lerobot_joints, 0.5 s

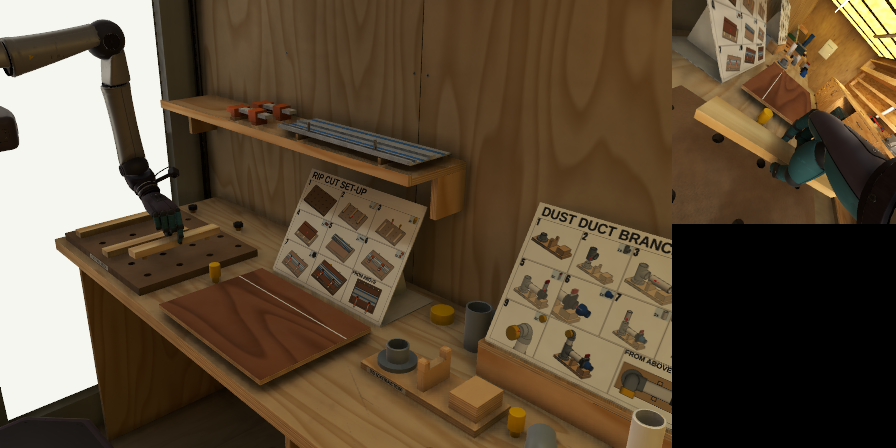R joints 3 84 1 90 90 -53 -7, 468 -177 97, 2 -26 -97, 2 -97 26, 21, tips 15 22 125, 15 71 126, 6 45 62, -10 42 56, -22 41 51. Torso joints 964. Base. Camera -320 -1731 811, 62 70 -37, 75 -66 -1
{"j1.pos": 3.1, "j2.pos": 84.0, "j3.pos": 0.9, "j4.pos": 89.7, "j5.pos": 90.2, "j6.pos": -52.6, "j7.pos": -7.0, "grip.pos": 22, "thumb_x.pos": 15.1, "thumb_y.pos": 21.6, "thumb_z.pos": 124.5, "index_x.pos": 14.8, "index_y.pos": 70.6, "index_z.pos": 125.5, "middle_x.pos": 6.4, "middle_y.pos": 45.2, "middle_z.pos": 62.3, "ring_x.pos": -10.0, "ring_y.pos": 42.1, "ring_z.pos": 56.2, "little_x.pos": -21.8, "little_y.pos": 41.3, "little_z.pos": 51.1, "t1.pos": 964.5, "forward.pos": 0.0, "left.pos": 0.0, "turn_left.pos": 0.0}

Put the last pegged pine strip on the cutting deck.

{"j1.pos": 3.9, "j2.pos": 89.8, "j3.pos": 0.6, "j4.pos": 84.2, "j5.pos": 89.9, "j6.pos": -52.2, "j7.pos": -6.6, "grip.pos": 6, "thumb_x.pos": 16.3, "thumb_y.pos": 36.8, "thumb_z.pos": 121.4, "index_x.pos": 16.7, "index_y.pos": 56.3, "index_z.pos": 122.5, "middle_x.pos": 6.4, "middle_y.pos": 44.4, "middle_z.pos": 62.9, "ring_x.pos": -10.5, "ring_y.pos": 41.6, "ring_z.pos": 56.7, "little_x.pos": -21.2, "little_y.pos": 40.6, "little_z.pos": 51.8, "t1.pos": 964.5, "forward.pos": 0.1, "left.pos": -0.2, "turn_left.pos": 0.0}
